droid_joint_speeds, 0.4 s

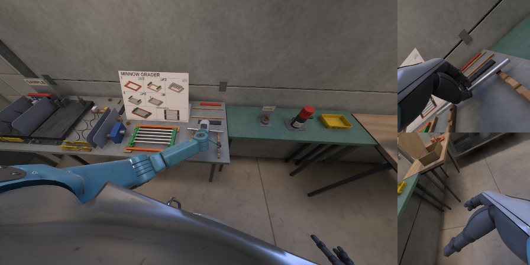R joints -30 73 -52 123 -45 -73 -136, 212 -399 922, 84 22 -49, 0 -91 -42, 96, tips 15 -12 123, 21 106 124, 4 106 125. L joints 29 8 -45 62 -39 -49 82, 591 147 889, 42 11 -90, -87 -23 -43, 5, tips 15 -36 124, 24 -56 126, 7 -57 125. Torso joints 461. Base. Head 18 52. Camera 98 24 1511, 58 20 -79, 32 -95 0

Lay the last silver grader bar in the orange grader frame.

[0.00, 0.00, 0.00, 0.00, 0.00, 0.00, 0.00, 0.00, 0.000, 0.000, 0.000, 0.000, 0.000, 0.000, 0.000, 0.000, 0.000, -0.15, 0.47, 0.15, 1.09, 0.72, -0.54, -0.68, 1.00, 0.000, 0.000, 0.000, 0.000, 0.000, 0.000, 0.000, 0.000, 0.000, 0.001, 0.000, 0.000, 0.000, 0.00, 0.00]
